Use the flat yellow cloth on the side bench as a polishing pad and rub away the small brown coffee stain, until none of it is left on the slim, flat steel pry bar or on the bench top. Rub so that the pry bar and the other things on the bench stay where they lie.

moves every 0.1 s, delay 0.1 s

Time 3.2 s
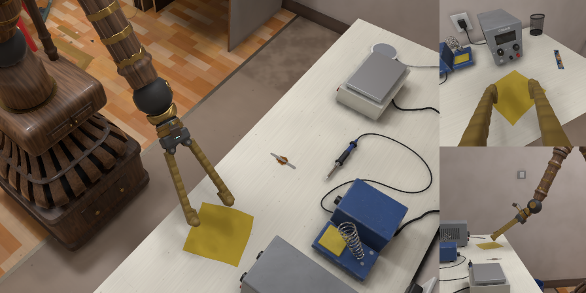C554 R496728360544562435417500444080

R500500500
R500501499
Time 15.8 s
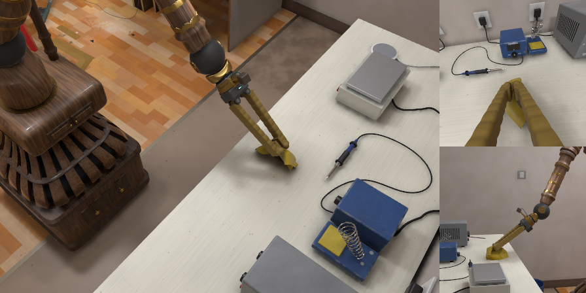C554 R544726409563560451438500421002

R477474468500504500500
R471488460499506500500
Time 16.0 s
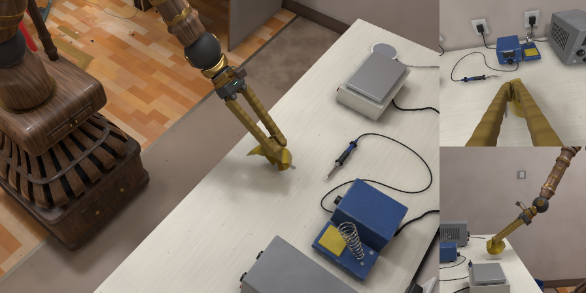C554 R540718403562560450437501422002

R468497457499507500500
R468500457500509501500
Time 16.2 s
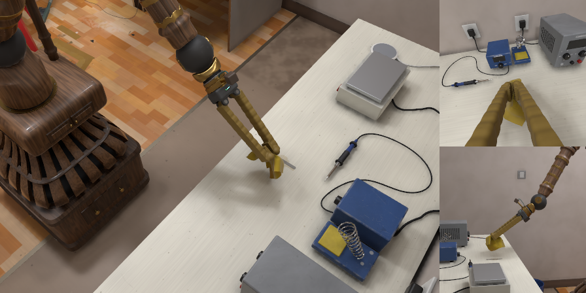C554 R533716394560560448434501425002

R468500457500510501500
R468499457499510501500
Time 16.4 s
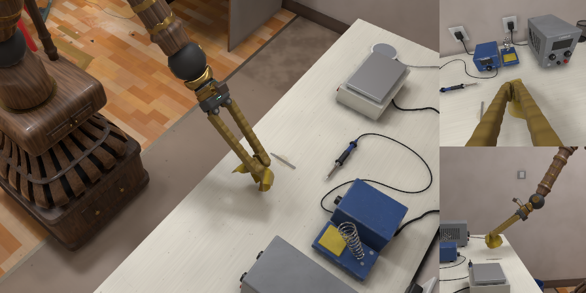C554 R526716385557561444430501429002

R468500457499509501500
R468500456500509501500
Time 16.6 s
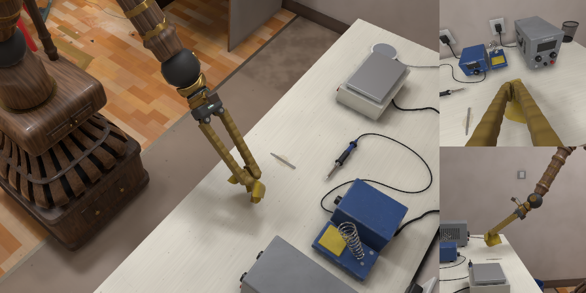C554 R519716376553561441425500434002

R469501457500508500500
R470505459500507500500
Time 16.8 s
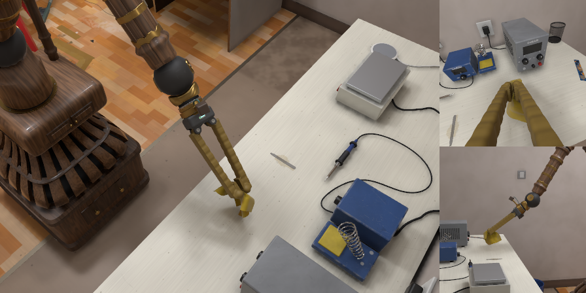C554 R512716366549561438421501438002

R474519465499506500500
R480534473499504501500
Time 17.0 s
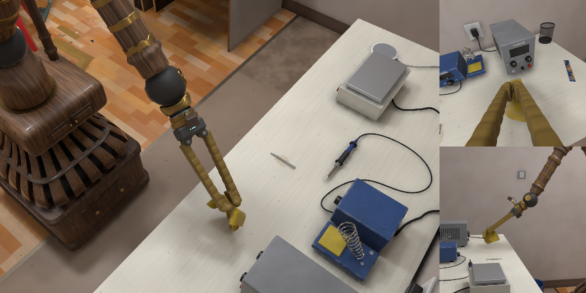C554 R506718357547561436419501442002

R488542484
R495541494
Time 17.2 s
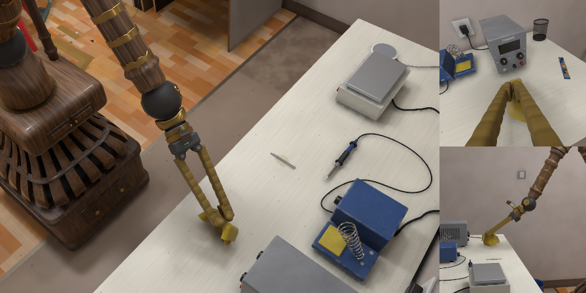C554 R502727352545561435418500443002

R498532499
R500521500
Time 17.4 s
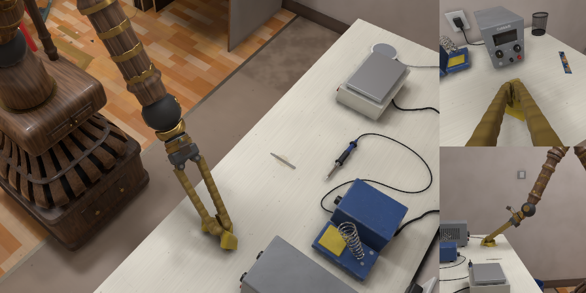C554 R502735352544561435417500444002

R500509500
hold
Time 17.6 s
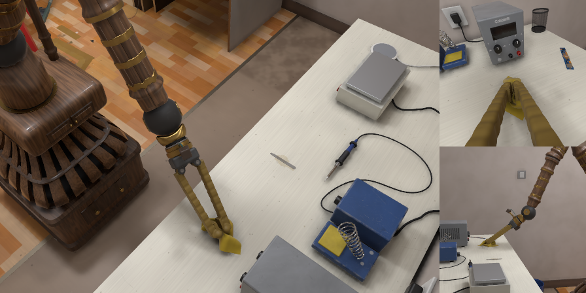C554 R502739352544561435417500444002

hold
hold
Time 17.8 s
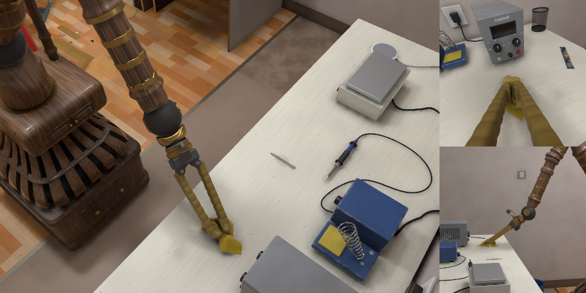C554 R502739352544561435417500444002

hold
hold
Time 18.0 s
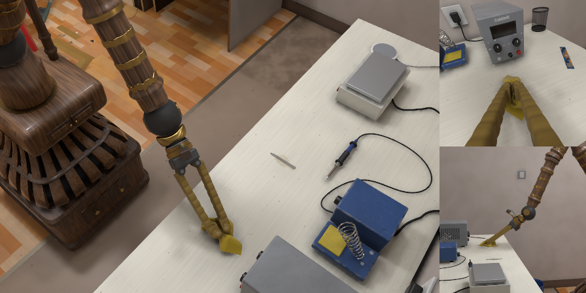C554 R502739352544561435417500444002

hold
hold
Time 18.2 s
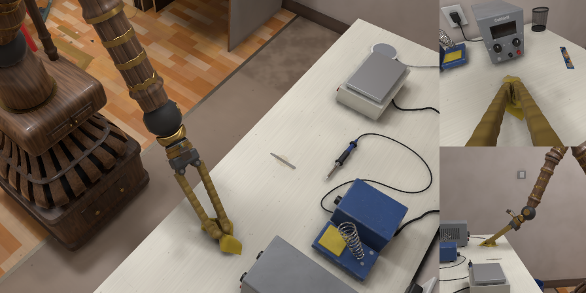C554 R502739352544561435417500444002

hold
hold
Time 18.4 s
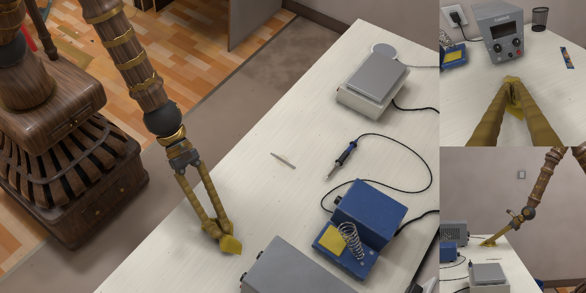C554 R502739352544561435417500444002

hold
hold
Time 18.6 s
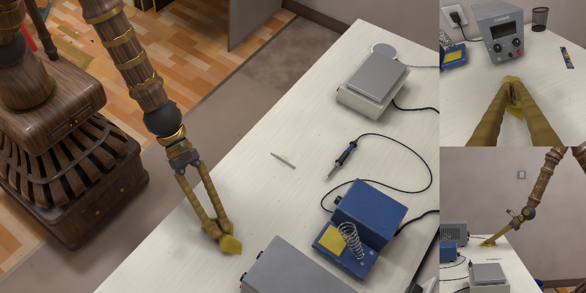C554 R502739352544561435417500444002

hold
hold
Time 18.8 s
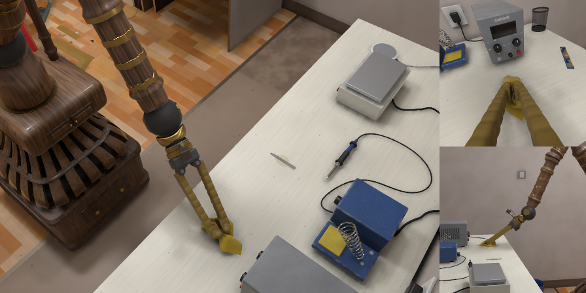C554 R502739352544561435417500444002

hold
hold
